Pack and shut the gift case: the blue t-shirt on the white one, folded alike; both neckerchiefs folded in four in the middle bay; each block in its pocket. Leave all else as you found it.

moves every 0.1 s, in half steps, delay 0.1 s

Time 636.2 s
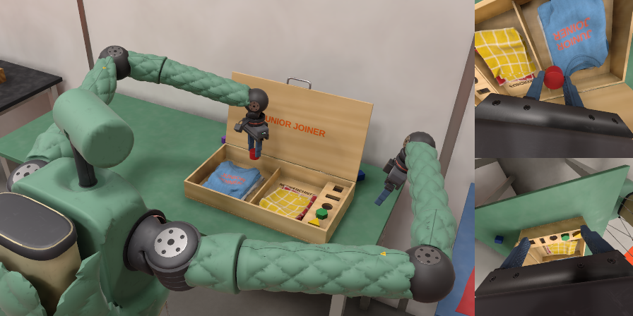C535 R620745558470594517451500413100e600693426 L524753625499600500449500586036e401667639

L577498445e599518470
L578500444e597518466
L581500443e599522462
L581502443e599526460
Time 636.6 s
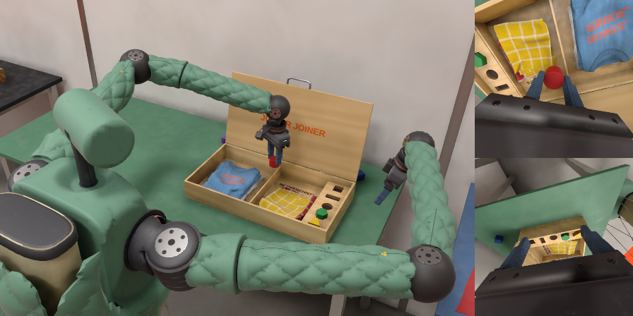C535 R619745558471594517451500413100e600693426 L541753614500600500449500586036e419668632

L582502441e599528455
L580502445e597528451
L582504444e597532447
L581510446e597540444
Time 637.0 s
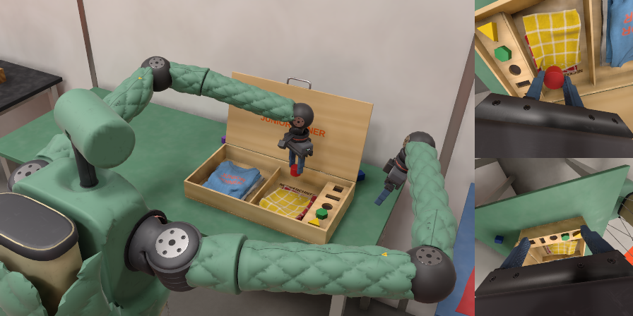C535 R619745558471594517451500413100e600693426 L560755602500600500449500586036e437671623

L577516448e594544442
L577526448e592548436
L573534452e591554435
L557546461e575558444
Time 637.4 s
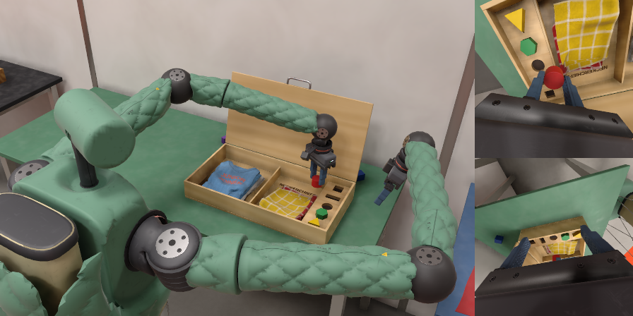C535 R619745558471594517451500413100e600693426 L577761591499600500449500586036e454678611

L540550472
L522546486
L506534494
L498520499
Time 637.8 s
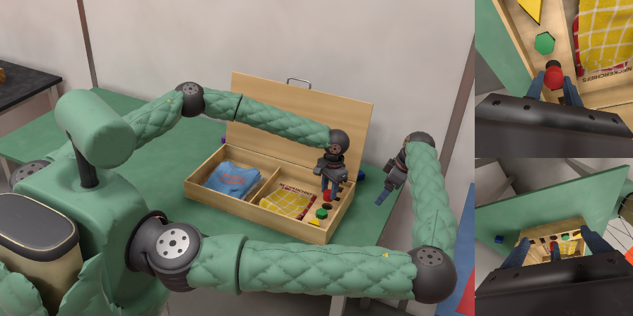C535 R619745558471594517451500413100e600693427 L584771587500600500449500586036e461686607

L497510498
L497508498
L498512499
L497514501
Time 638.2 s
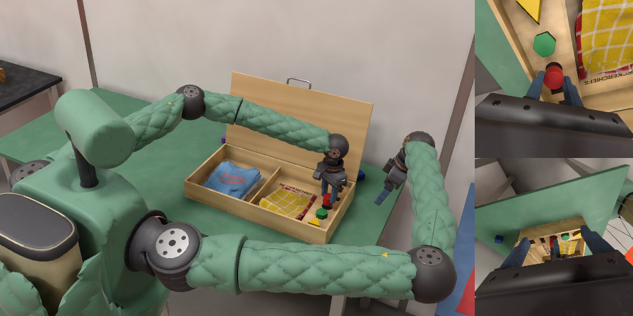C535 R619745558471594517451500413100e600693426 L584774587500600500449500586036e461688607

L497514501e517522485
L496510499
L496504499
hold
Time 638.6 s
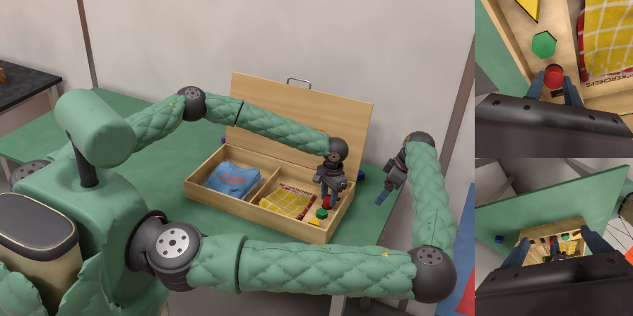C535 R619745558471594517451500413100e600693426 L584777587500600500449500586036e461688607

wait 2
L497498498
hold
L497500498
L498500499
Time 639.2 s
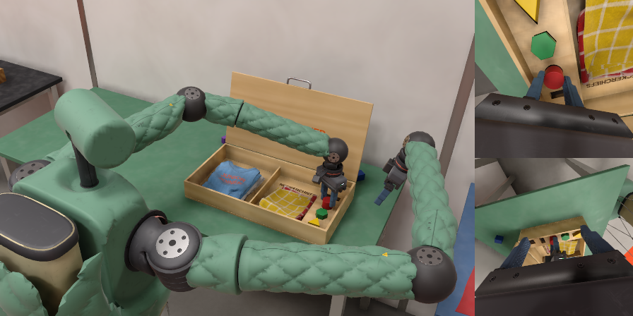C535 R619745558471594517451500413100e600693426 L584777587500600500449500586036e461689607

L498502499
L497502501
hold
L496498499
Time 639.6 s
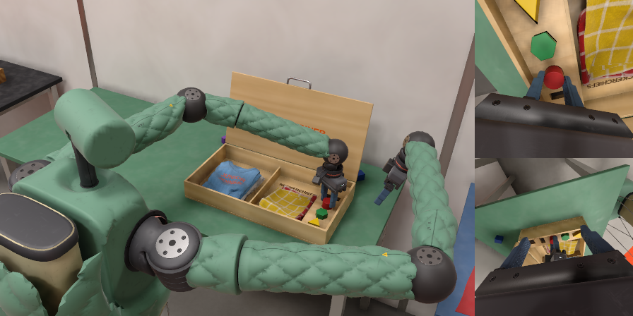C535 R619745558471594517451500413100e600693426 L584779587500600500449500586036e462690607

hold
hold
L498496499
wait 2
L496498499
L496500499
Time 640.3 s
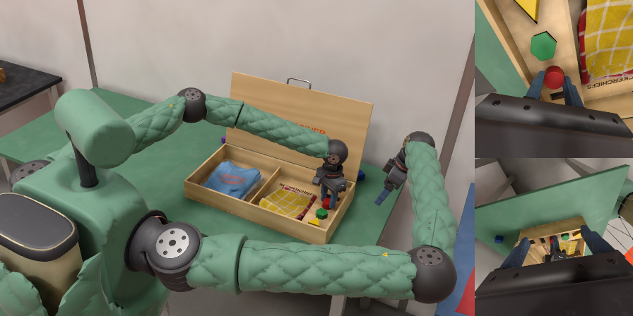C535 R619745558471594517451500413100e600693426 L584779587500600500449500586036e462690607

L497502501
L498504499
L498504499
hold
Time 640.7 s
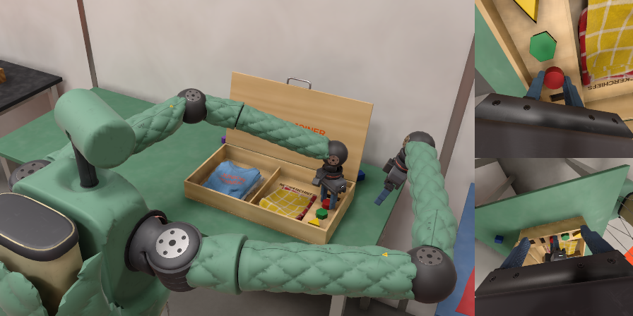C535 R619745558471594517451500413100e600693426 L584780587500600500449500586036e462691607

hold
L497498501500500500506
hold
hold
L497496498
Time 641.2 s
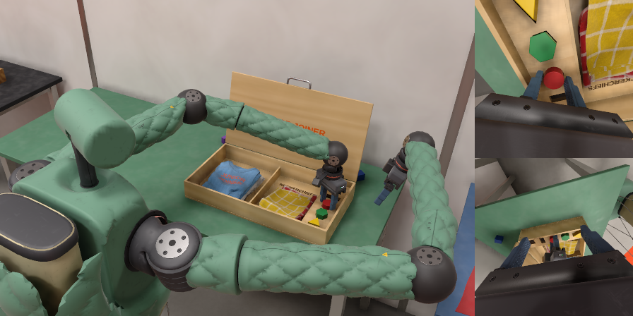C535 R619745558471594517451500413100e600693426 L584781587500600500449500586042e462691607

hold
hold
hold
hold
L497490501
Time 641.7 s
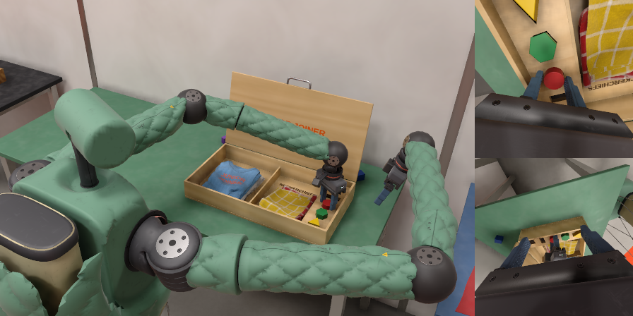C535 R619745558471594517451500413100e600693426 L584780587500600500449500586042e462691607

L497482501
L496472499
L497466498
L498462499e513496484
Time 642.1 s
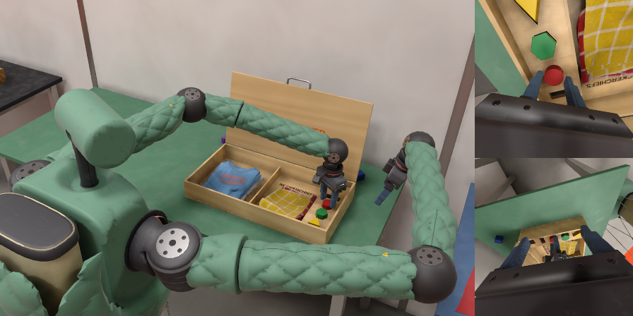C535 R619745558471594517451500413100e600693426 L584776587500600500449500586042e461688607

L497464501
L496470499
L496480499
hold
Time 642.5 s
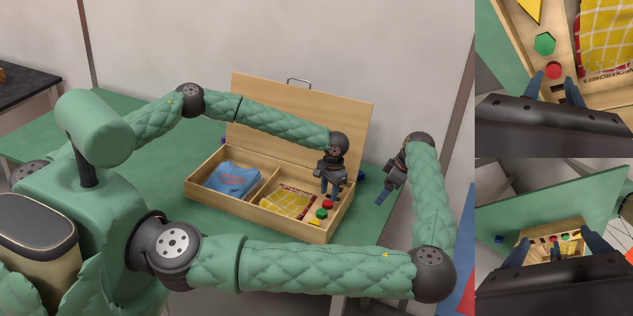C535 R619745558471594517451500413100e600693426 L584770587500600500449500586042e461685607

L498494499
hold
hold
L492478502500500500494
L483460508
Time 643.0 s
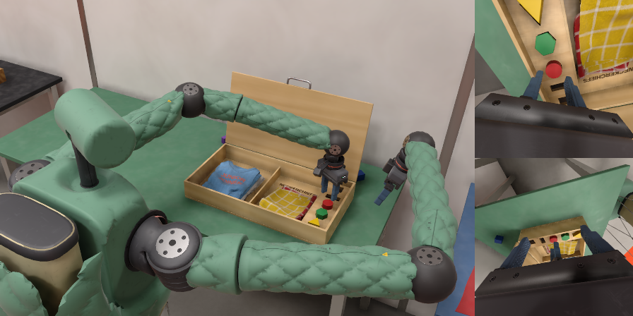C535 R619745558471594517451500413100e600693426 L583769587500600500449500586042e460684607

L466448518
L449446531e467474524
L434448542e454470534
L422458549e444478542
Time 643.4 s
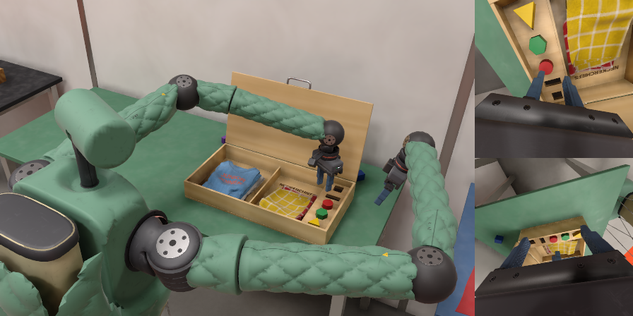C535 R619745558471594517451500413100e600693426 L574758594500600500449500586036e450675614

L418472551500498500500e441490545
L414478554500496500500e436492546
L414484554e435496543
L413490555e435498541
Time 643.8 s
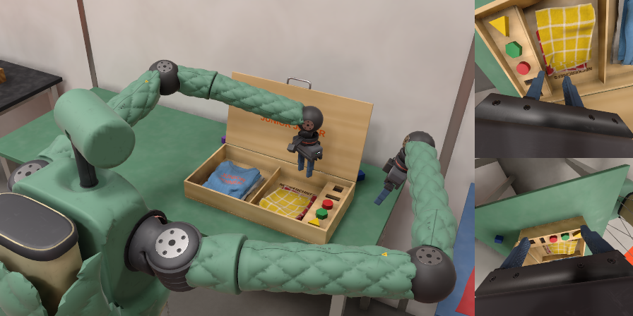C535 R619745558471594517451500413100e600693426 L558754603500600500447500585036e433670625

L413492555500498500500e436502539
L416490555e435502536
L414492554499498502500e435506534
L413492555499498502500e434506531
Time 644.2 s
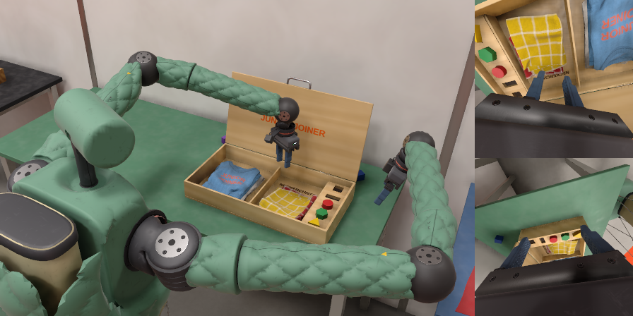C535 R619745558471594517451500413100e600693426 L538752617500600500446500584036e414667634

L413492555e431506529
L415492556500498500500e433506525
L415492556e431508524
L414492558500498500500e431508521
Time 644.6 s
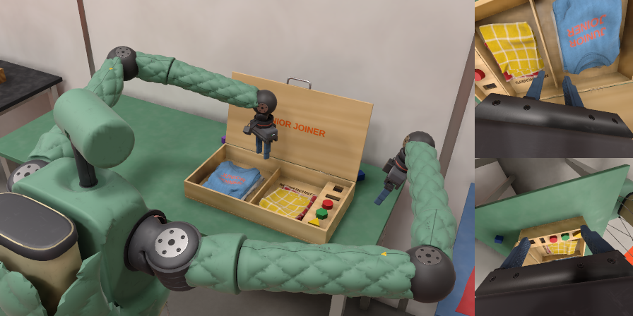C535 R619745558471594517451500413100e600694426 L520751629500600500445500584036e396666640

L413494555e433508518
L415494556502498501500e434512516
L416494555e436510513
L415494556499498502500e433510511
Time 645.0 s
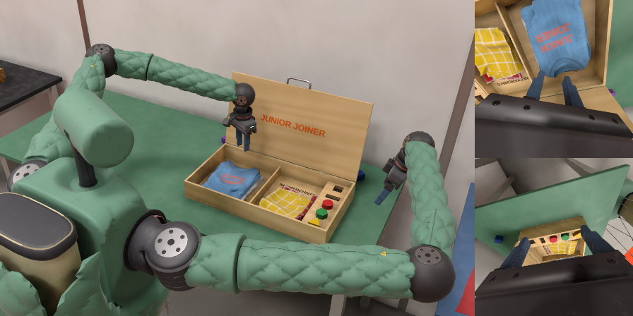C535 R619745558471594517451500413100e600693426 L502751641500600501444500583036e377666643

L415494556e434514509
L415494559500498500500e432516508
L416494557500498500500e436516506
L414494561500496500500e436514503
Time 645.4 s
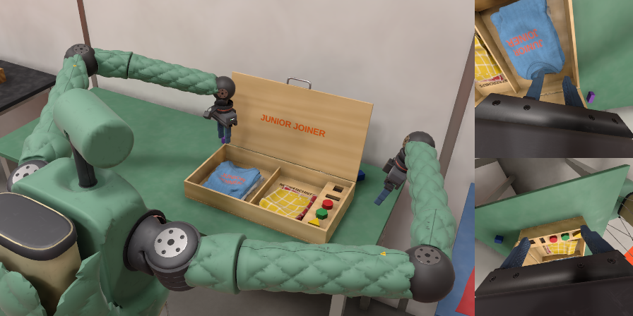C535 R619745558471594517451500413100e600694426 L486750652500600500443500582036e359668644

L417496560e441516502
L425498556500498500500e451518501
L454498534500498500500
hold
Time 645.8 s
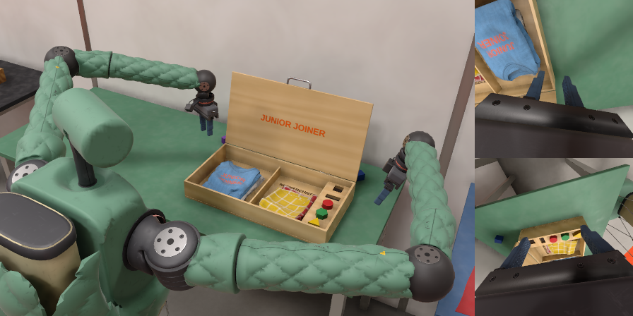C535 R619745558471594517451500413100e600694426 L469750664501600500441501581036e346670644

L500496500
hold
hold
hold
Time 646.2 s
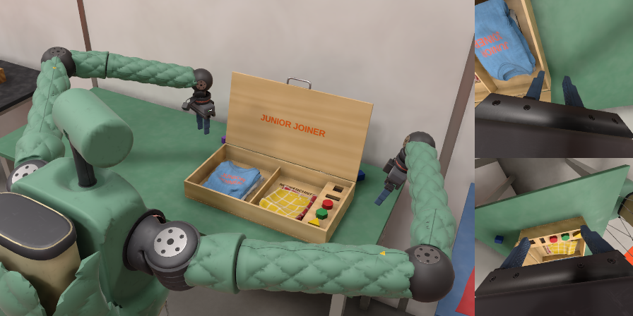C535 R619745558470594517451500413100e600694426 L469750665500600500441500581036e346670644

L472500534500498500500
L451502571500496500500
L446506589500496500500e488520504
L458510592500496500500e504516505
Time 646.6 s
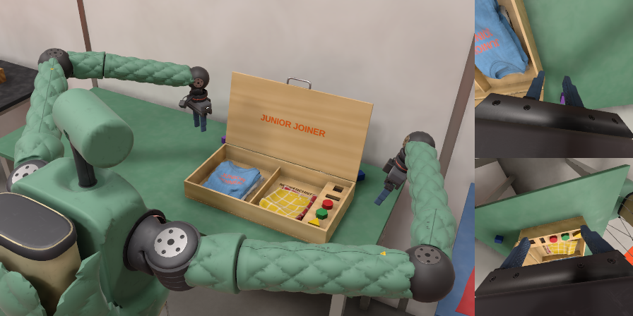C535 R619745558471594517451500413100e600694426 L463750674500600500440500580036e341672644

L473510595502496501500
L486514594502496501500
L501516597500496500500
L514520595501494498500e569528515
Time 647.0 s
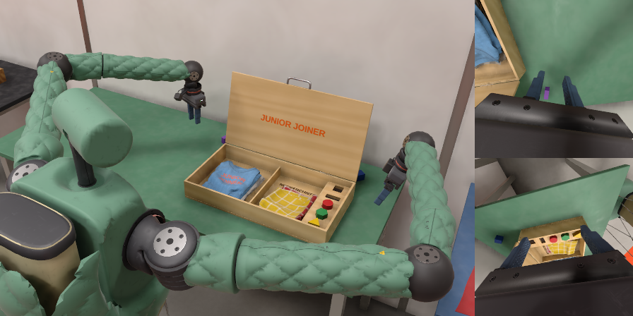C535 R619745558471594517451500413100e600694426 L459754698500600499437500578036e345677646

L534524583e589524514
L553526571503496499500
L568530560502496501500
L575536550
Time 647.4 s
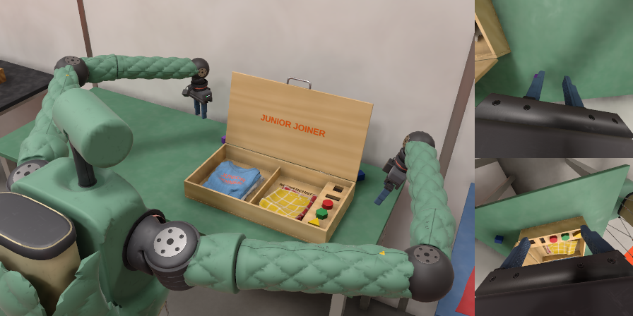C535 R619745558471594517451500413100e600694426 L469760714500600499435500576036e362682648

L578546535501498498500e628548503
L573554520501496498500e615552497
L561554502e594554495
L547556488e574548494
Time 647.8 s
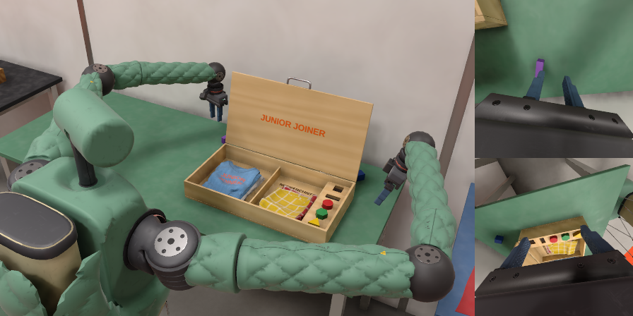C535 R619745558471594517451500413100e599694426 L483770720500600499433500574036e381690648

L532544485e557540494
L520532487
L509520494
L503518495
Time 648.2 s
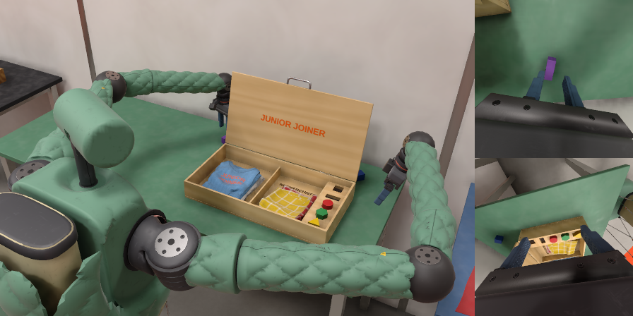C535 R619745558471594517451500413100e599694426 L490780717500600500433500575036e386695648

L499522497
L499530497
L499534497
L498532499
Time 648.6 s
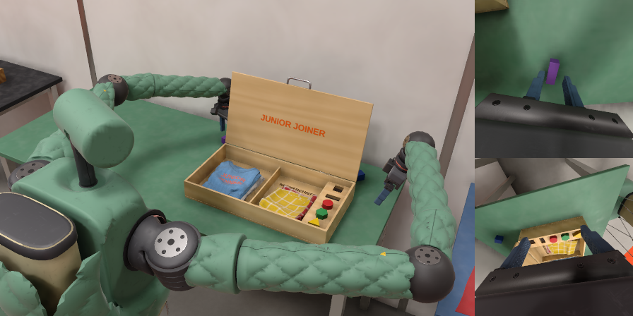C535 R619745558471594517451500413100e599694426 L490785717500600500433500575036e387698648

L498524499
L498514499
Le528514494
hold
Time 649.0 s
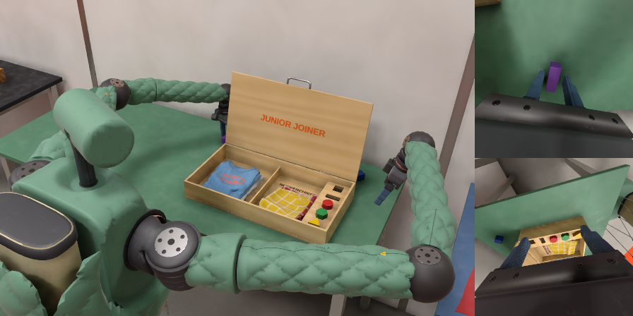C535 R619745558471594517451500413100e599693426 L491791717500600500433500575036e388701648

hold
hold
L496498499500500500497
hold
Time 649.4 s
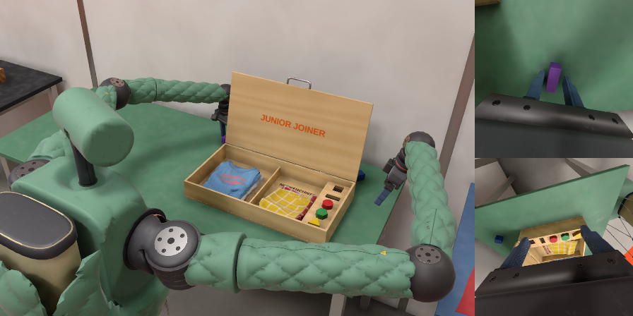C535 R619745558471594517451500413100e600693426 L491790717500600500433500575033e388700648

L497496498500500500497
hold
L498496499500500500497
hold
